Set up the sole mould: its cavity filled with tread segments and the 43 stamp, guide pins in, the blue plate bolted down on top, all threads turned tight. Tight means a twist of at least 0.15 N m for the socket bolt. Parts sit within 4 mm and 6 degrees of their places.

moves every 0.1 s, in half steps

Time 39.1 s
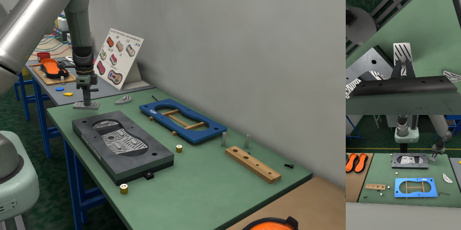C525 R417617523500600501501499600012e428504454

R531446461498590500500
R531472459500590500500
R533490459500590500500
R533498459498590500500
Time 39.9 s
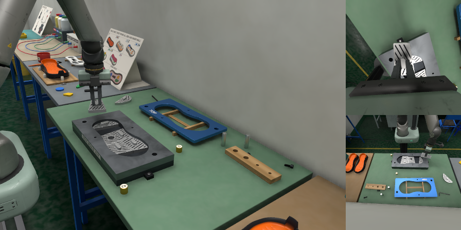C525 R431611505500600500599500517012e418490442

R533500459500590500500
R531500459500590500500
R531510459498590500500
R533522461498588500500
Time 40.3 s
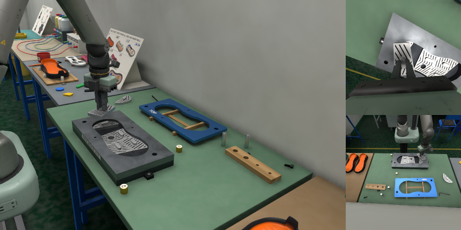C525 R438613496500600500587500450012e415488439

R529538465500578500500
R523544470500566498500
R514534478500544500500
R508516490500522500500
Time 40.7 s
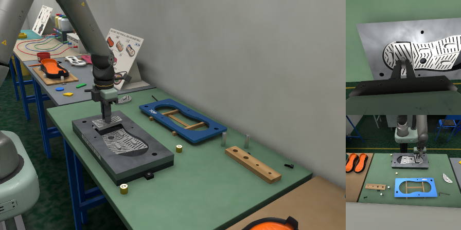C525 R443621491500600500560500420012e416490442

R504504496
R500500500500502500500
hold
hold
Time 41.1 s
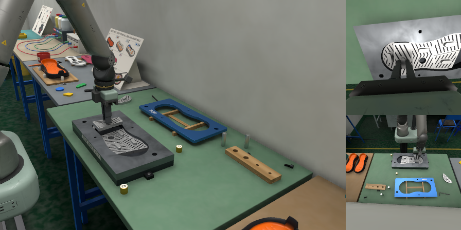C525 R443621490500600500557500418012e417490443

R498502500
R498506498
R498512498
R500514498
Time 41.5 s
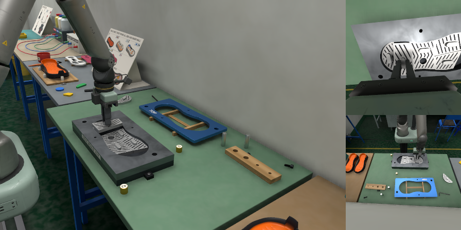C525 R443623490500600500557500418012e417491443

R500514500
R500512500
R500514500
R500516500
